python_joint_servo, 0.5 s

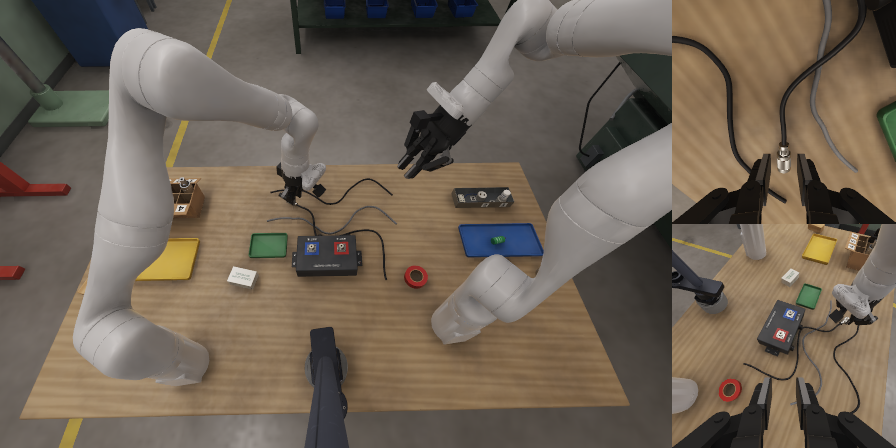R joints -57 17 -54 106 -20 76 115, 354 -243 1123, -15 55 -82, 97 26 0, 24. L joints 38 45 -2 89 13 47 82, 494 34 881, 9 11 -99, -77 64 0, 26. Camera -92 -10 1632, 52 -7 -85, -14 -99 0
right.servo_j([-0.998, 0.290, -0.944, 1.857, -0.351, 1.329, 2.009])
right.gripper.move(0.024)
left.servo_j([0.661, 0.782, -0.030, 1.558, 0.223, 0.812, 1.427])
left.gripper.move(0.026)

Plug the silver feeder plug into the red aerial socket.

left.servo_j([0.673, 0.843, -0.029, 1.571, 0.238, 0.743, 1.408])
